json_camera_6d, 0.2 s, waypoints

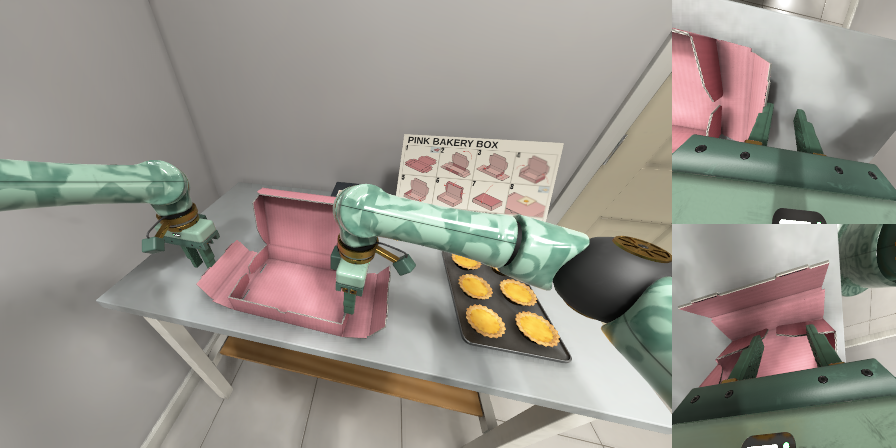R 36 146 469, -1 80 60, -28 57 -77, 59. L -316 93 537, 1 80 60, -97 -14 20, 30. Base. Head 12 37. Camera 458, 0 -80 -61
{"right": {"position": [0.036, 0.146, 0.469], "rotation": [0.961, 0.174, -0.214, -0.276, 0.572, -0.772], "gripper": 0.059}, "left": {"position": [-0.316, 0.093, 0.537], "rotation": [-0.247, 0.584, -0.773, -0.969, -0.140, 0.203], "gripper": 0.030}, "base": [0.000, 0.000, 0.000], "head": [0.205, 0.651]}

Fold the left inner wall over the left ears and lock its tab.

{"right": {"position": [0.035, 0.156, 0.476], "rotation": [0.962, 0.169, -0.216, -0.274, 0.574, -0.772], "gripper": 0.062}, "left": {"position": [-0.289, 0.096, 0.534], "rotation": [-0.246, 0.587, -0.772, -0.965, -0.070, 0.254], "gripper": 0.050}, "base": [0.000, 0.000, 0.000], "head": [0.205, 0.651]}
